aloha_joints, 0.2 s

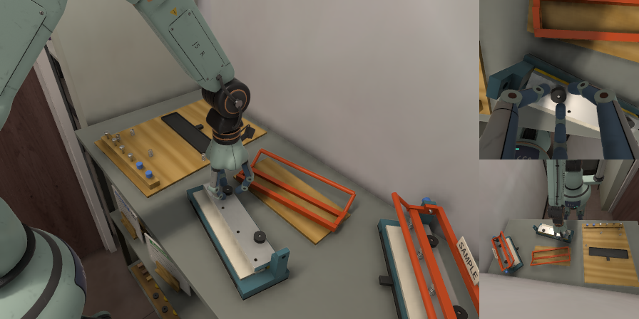R joints 7 29 114 -1 30 98, 441 -59 69, 1 -2 -100, -25 -97 2, 34, tips 0 -25 147, 23 11 147, -19 14 146. Torso joints 304. Base. Camera 97 -504 614, 50 59 -63, 77 -63 3
[0.121, 0.514, 1.988, -0.010, 0.531, 1.715, 0.24, 0.000, -0.025, 0.147, 0.023, 0.011, 0.147, -0.019, 0.014, 0.146, 0.304, 0.000, 0.000, 0.000]

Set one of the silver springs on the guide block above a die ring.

[0.120, 0.514, 1.988, -0.011, 0.531, 1.715, 0.26, 0.000, -0.026, 0.147, 0.023, 0.013, 0.147, -0.022, 0.013, 0.147, 0.304, 0.000, 0.000, 0.000]
